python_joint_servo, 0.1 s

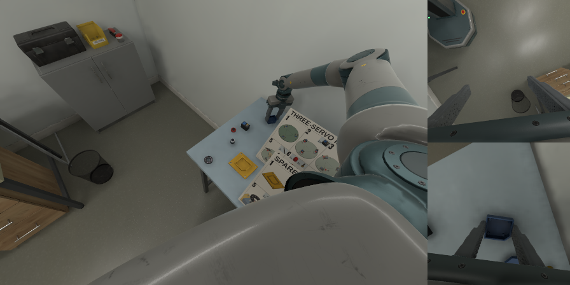R joints 75 58 -122 60 -71 47 12, 563 -634 23, 0 0 -100, -27 -96 0, 57. L joints -17 109 18 110 107 -84 25, 466 529 433, 0 0 -100, 0 100 0, 128. Torso joints 889. Base. Head -25 57. Camera 118 -30 781, 49 -23 -84, -43 -90 0
right.servo_j([1.305, 1.016, -2.127, 1.041, -1.246, 0.827, 0.213])
right.gripper.move(0.057)
left.servo_j([-0.295, 1.907, 0.312, 1.915, 1.874, -1.463, 0.430])
left.gripper.move(0.128)
torso.move(0.889)
base.move(0.000, 0.000, 0.000)
head.move(-0.441, 1.000)

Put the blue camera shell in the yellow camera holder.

right.servo_j([1.351, 1.041, -2.140, 1.092, -1.274, 0.848, 0.263])
right.gripper.move(0.047)
left.servo_j([-0.294, 1.906, 0.311, 1.916, 1.873, -1.463, 0.430])
head.move(-0.439, 1.000)
